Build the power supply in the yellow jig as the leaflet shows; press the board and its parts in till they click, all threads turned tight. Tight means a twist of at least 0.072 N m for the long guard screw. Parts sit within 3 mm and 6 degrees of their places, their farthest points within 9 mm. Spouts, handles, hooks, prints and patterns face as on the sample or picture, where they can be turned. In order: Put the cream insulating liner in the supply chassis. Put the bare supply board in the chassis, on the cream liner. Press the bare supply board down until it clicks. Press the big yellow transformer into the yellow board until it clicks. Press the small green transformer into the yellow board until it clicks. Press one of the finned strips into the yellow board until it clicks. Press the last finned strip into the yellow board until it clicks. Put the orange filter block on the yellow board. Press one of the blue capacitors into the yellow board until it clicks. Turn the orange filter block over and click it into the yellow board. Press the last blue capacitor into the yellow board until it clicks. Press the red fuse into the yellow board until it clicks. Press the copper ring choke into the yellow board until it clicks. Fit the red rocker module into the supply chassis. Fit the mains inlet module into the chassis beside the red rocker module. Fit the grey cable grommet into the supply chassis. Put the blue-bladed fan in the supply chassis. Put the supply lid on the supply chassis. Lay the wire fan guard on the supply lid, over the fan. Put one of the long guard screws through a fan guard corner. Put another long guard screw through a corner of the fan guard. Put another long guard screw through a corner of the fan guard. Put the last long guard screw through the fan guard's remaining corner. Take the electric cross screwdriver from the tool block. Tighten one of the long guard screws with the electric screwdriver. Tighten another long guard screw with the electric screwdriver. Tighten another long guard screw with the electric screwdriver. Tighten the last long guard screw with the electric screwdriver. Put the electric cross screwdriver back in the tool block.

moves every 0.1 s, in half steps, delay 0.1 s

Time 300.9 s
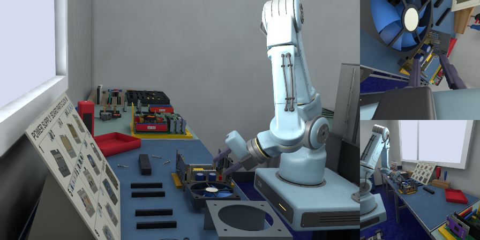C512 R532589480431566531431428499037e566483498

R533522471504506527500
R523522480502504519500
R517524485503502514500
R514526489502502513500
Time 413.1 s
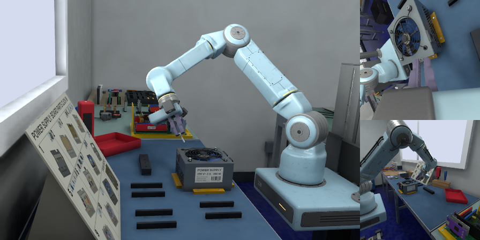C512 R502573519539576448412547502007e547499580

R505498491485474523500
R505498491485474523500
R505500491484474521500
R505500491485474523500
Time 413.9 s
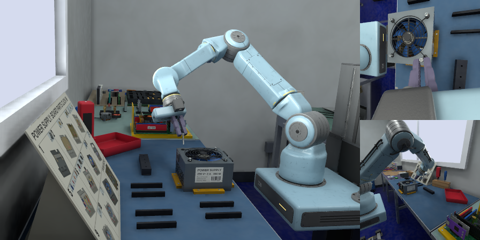C512 R504573515533576444409511460007e548503588

R503512496493488512500
R501508497496494506500
hold
hold
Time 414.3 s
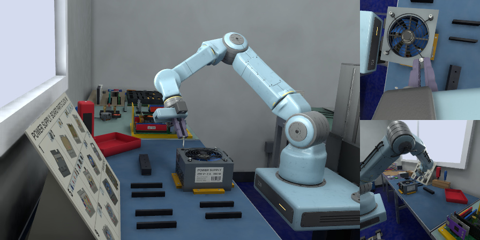C512 R505575514532576444413500451007e547506590

hold
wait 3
R499504503492500497500
R498508505487500495500
R498510505488500497500
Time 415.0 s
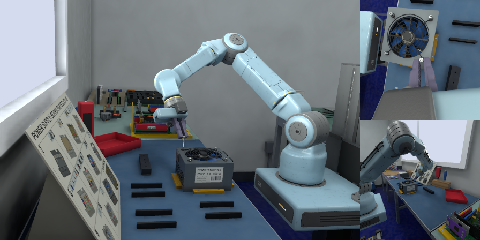C512 R505575514532575442413500451007e547507591

R499508503493500499500
R500510500
R500510500
hold
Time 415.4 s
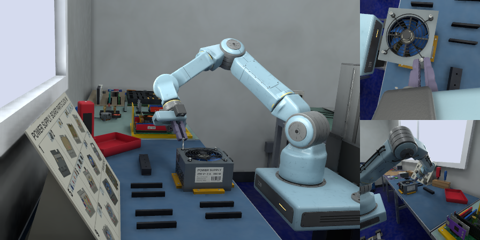C512 R504577515533571438413498451007e546511595

R500502500
hold
hold
R500514500
R500526500
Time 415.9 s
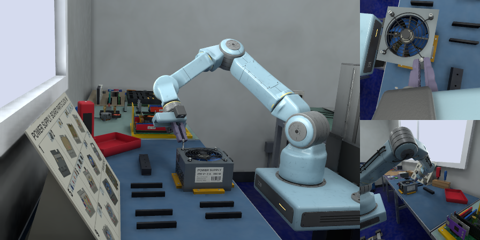C512 R505578515533571438413498451007e546512595

R500524500
R501516502
hold
hold
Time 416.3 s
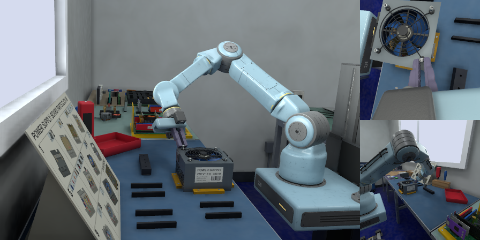C512 R505583515534571438413498451007e544514595

hold
R500500500500500500506
hold
hold
hold
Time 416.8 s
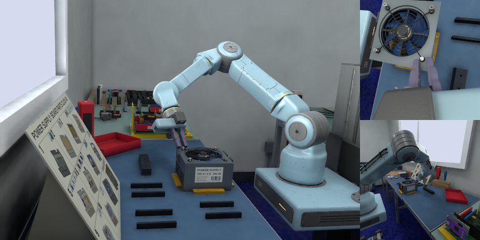C512 R505583515533571438413498451014e544514595

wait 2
R501500502
R502494504
R498476505502500499500
R489458505504504498540
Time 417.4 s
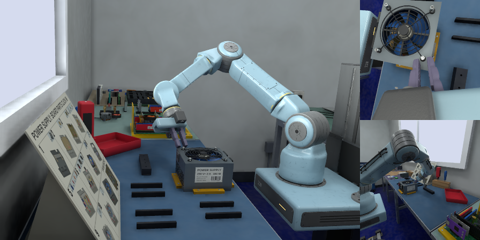C512 R505582515534571438413498451014e545514596

R476456501510512497500
R464466495517520494500
R457474490521524492500
R455476489521526492500
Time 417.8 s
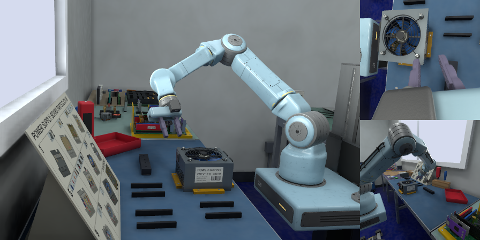C512 R500574515530574440409504459035e546507590

R452474488522528494500
R452476488522530494500
R452476488520530495500
R450474489520530495500
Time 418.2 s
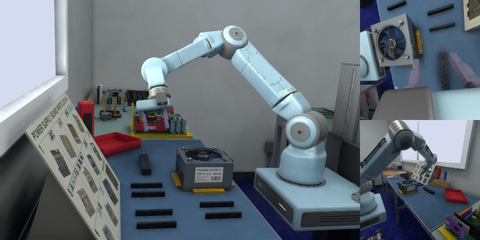C512 R488568513522583448403515483054e544500579

R450474489518532496500
R452474488519532498500
R451474490517532498500
R450474489517532498500
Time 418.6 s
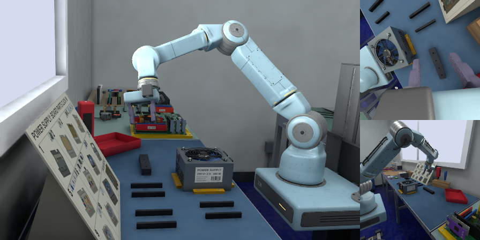C512 R477563511513589456402519509054e542496568

R451476490515534499500
R449474487515536499500
R450474489513534500500
R450474489513534500500
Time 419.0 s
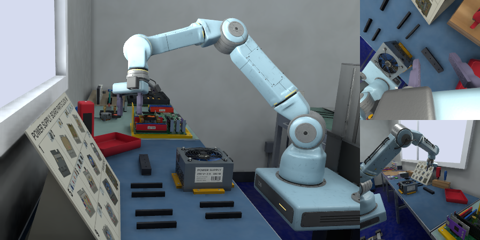C512 R466557509504593464408518536054e539495558

R452474488512534503500
R450474489512536503500
R450474489511536504500
R450474489509536505500
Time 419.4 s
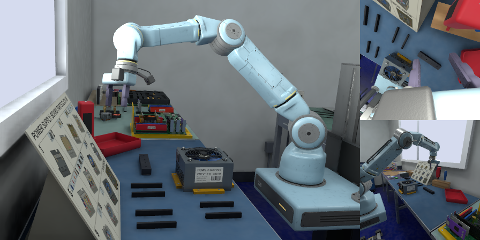C512 R455552506495596474421512560054e535497548

R451476490509536505500
R451482490509534505500
R451488490508534507500
R453494490506534508500
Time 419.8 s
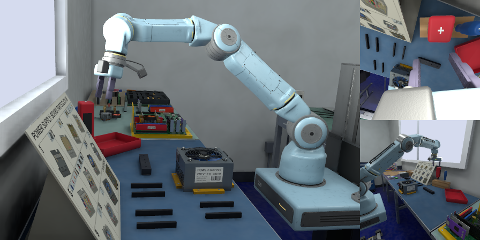C512 R445547505486597483439505579054e530501539

R463498492505526506500
R475502494502518504500
R488502497501510502500
R495502498501504502500
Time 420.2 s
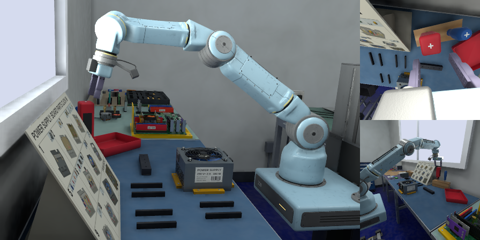C512 R437547503480597489454501589054e526506532

R499500498
hold
hold
hold
hold
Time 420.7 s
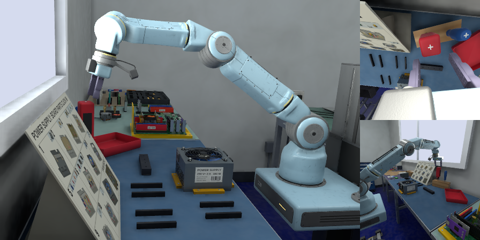C512 R437547503479597490455500589054e526507531

hold
R495524498
R489548496
R484560494
R486558494e482524509
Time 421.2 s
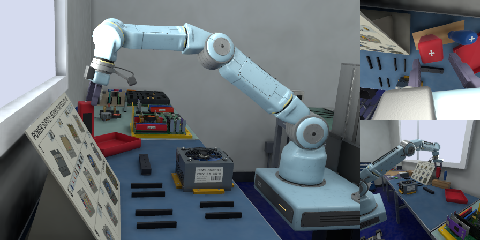C512 R436553502479597490455500589054e525508531

R488552494
R492536497
R496518500
R495506504
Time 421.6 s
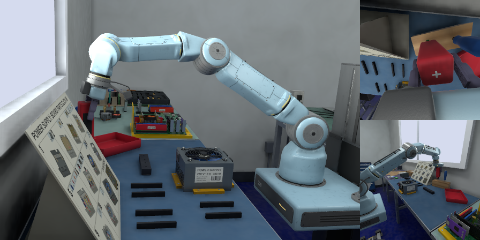C512 R434563501479597489455500589054e522512533

hold
R499498503
R501498502500500500460
R500500500500500500460
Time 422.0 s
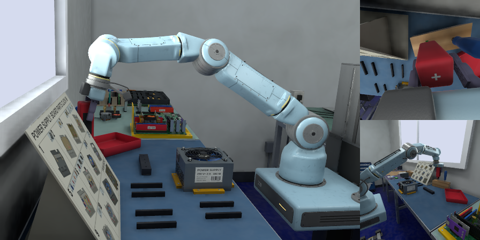C512 R433563502479597489455500589054e522513533

R500500500500500500460
R500500500500500500460
R500500500500500500490
R500500500500500500490
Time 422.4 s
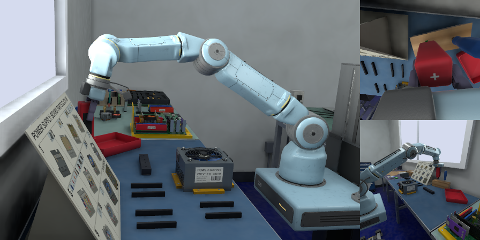C512 R433563502479597489455500589042e522513533

R500500500500500500490
hold
hold
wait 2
R500474500
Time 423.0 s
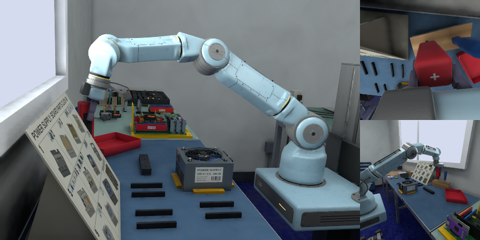C512 R433563502479597489455500589041e522513533

R500446500
R500420500
R504412500
R523426502
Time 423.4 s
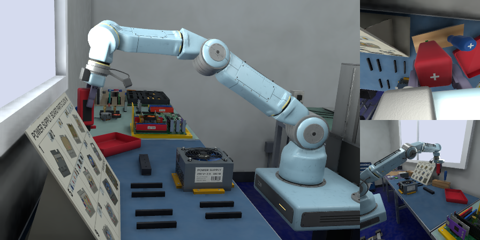C512 R433551502479597489455500589041e522513530

R545448505
R560470509
R569486509
R580492508
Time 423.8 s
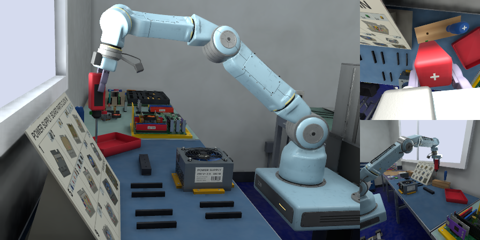C512 R443541503479597489455500589041e529502532

R594492510
R602492513
R606492513
R611492513e601440520
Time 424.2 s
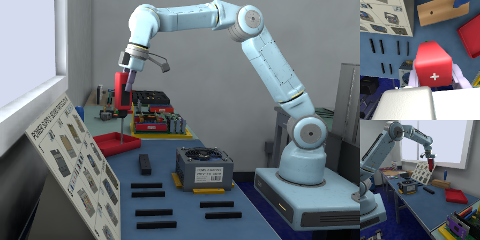C512 R463540505479597489455501589041e547485539

R613490512e602446513
R608492512
R601492511
R592494511
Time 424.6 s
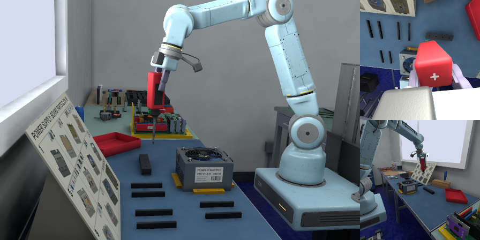C512 R487539507479597489455501589041e570473541

R585496510
R571500508
R556504506
R536504505
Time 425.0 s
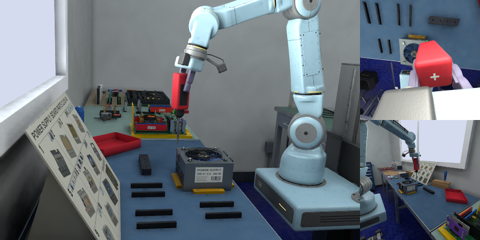C512 R504539509479597489455501589041e589468537

R514500502
hold
hold
R500498500
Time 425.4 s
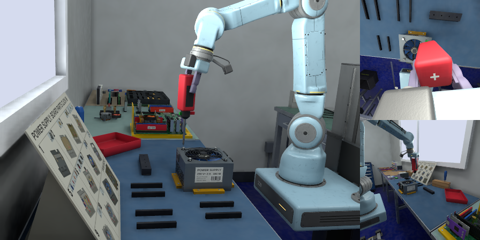C512 R507539509479597489455501589041e594467535

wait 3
R500504500
R500510500
R500512500
R500510500
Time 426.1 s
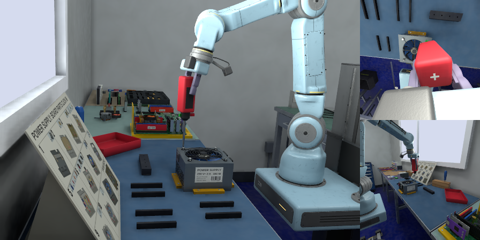C512 R507541509479597489455501589041e593467535

R499514498
R497520499
R498522501
hold
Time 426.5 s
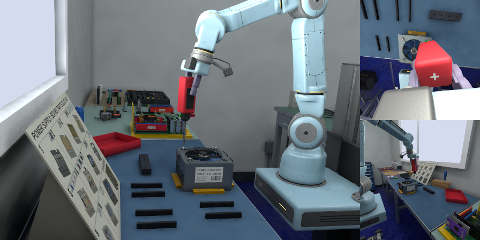C512 R508541509479597490455500589041e593467535

R496520502499500498500
hold
hold
R498520501
